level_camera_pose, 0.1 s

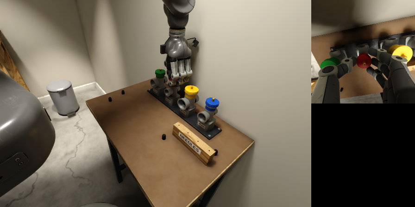R 91 324 604, 5 100 0, 39 -2 -92, 36, tips 0 -28 176, 30 21 176, 0 31 179, -30 22 177. Camera 458, 2 61 79, 100 -3 0
R523581401505600500539498408036t500500500i500500500m500500500r500500500

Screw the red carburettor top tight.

R523581401504600498498498400021t500507498i500501500m500487497r500501500
